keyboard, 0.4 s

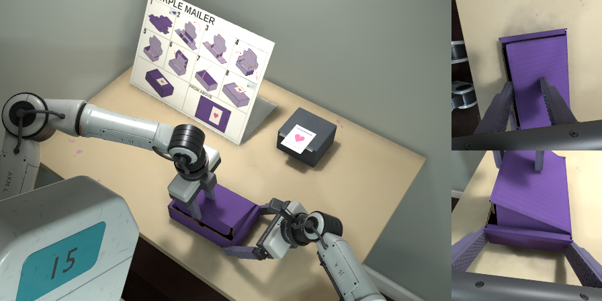R 28 1067 601, -59 70 39, 55 0 84, 120. L -68 996 630, 7 99 10, 53 -12 84, 47. Base. Camera 1087, -1 78 62, 100 1 0

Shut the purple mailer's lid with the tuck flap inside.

R> x5 L> a4 f10 s6 k5 j3 z7
